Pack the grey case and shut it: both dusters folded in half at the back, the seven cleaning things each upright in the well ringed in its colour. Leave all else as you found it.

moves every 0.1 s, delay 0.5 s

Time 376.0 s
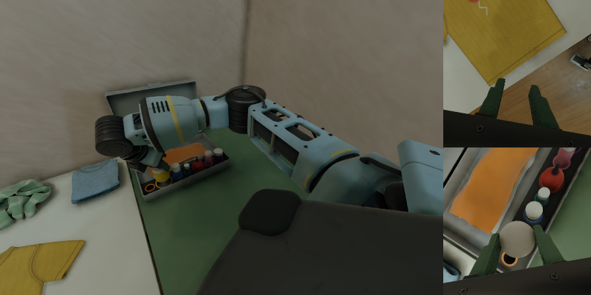C537 R450599349514588545596500470049e516541344 L397581211484598513594519472037e401538128 E447537

R500503501
R500505501
R500505500
R500505500
R500506500
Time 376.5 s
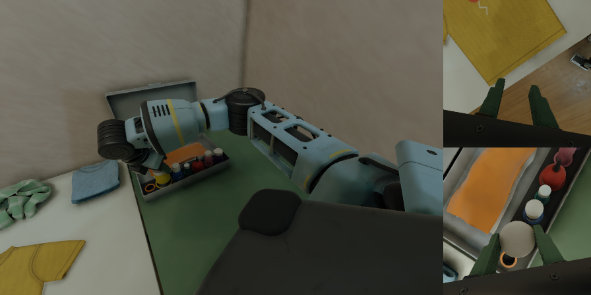C537 R450600349514588545596500471049e516542344 L397581211484598513594519472037e401538128 E447537

R500506500
R500505500
R499505500
R500506500
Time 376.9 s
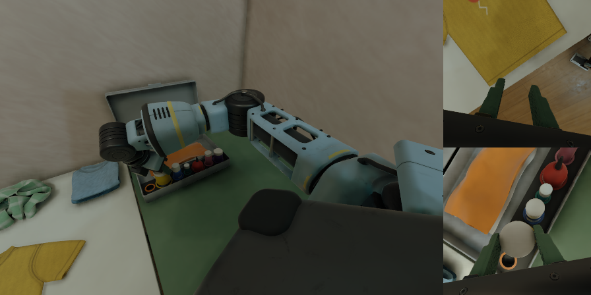C537 R450602349514588545596500471049e515543344 L397581211484598513594519472037e401538128 E447537

R500506500
R500505500
R500505500e500499500
R500505500
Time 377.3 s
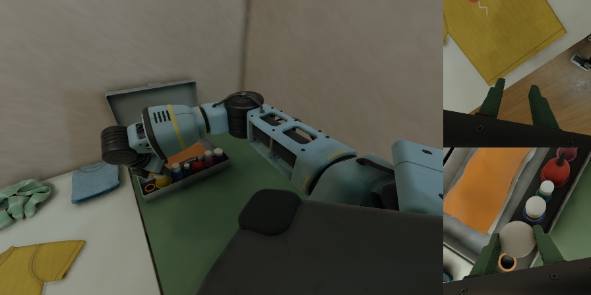C537 R450605349514588545596500470049e515545344 L397581211484598513594519472037e401538128 E447537

R500505499
R500506500
R500506500
R500504500
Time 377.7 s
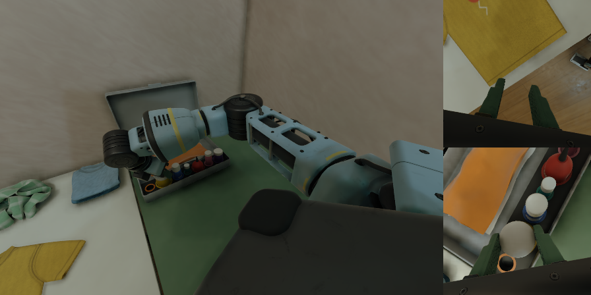C537 R450607349514588545596500471049e515546343 L397581211484598513594519472037e401538128 E447537

R500500500
hold
hold
hold
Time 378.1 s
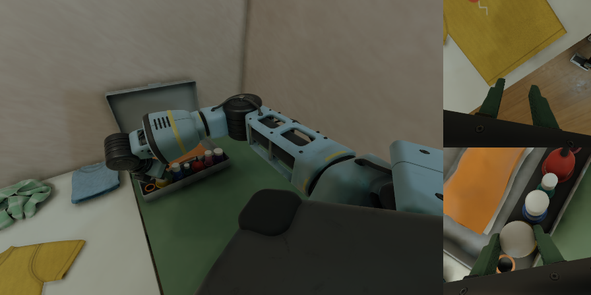C537 R450609349514588545596500470049e515546343 L397581211484598513594519472037e401538128 E447537

hold
hold
R500500500500500500510
hold
